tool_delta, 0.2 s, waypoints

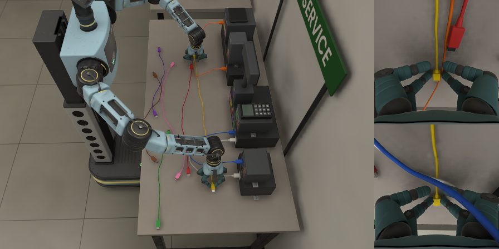R 116 1259 492, 2 97 -26, 100 0 9, 17, tips 19 -17 109, 19 17 109, -19 14 130, -19 -13 130. L 49 1258 1229, -2 97 26, -100 0 -8, 17, tips 19 17 109, 19 -16 109, -19 -18 131, -19 18 131. Base. Camera 1270, 0 85 53, 100 -1 0

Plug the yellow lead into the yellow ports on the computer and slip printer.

R500500500500500500501t500500500i500500500m500486494r500514494 L500500500500500500501t500500500i500500500m500518493r500482493
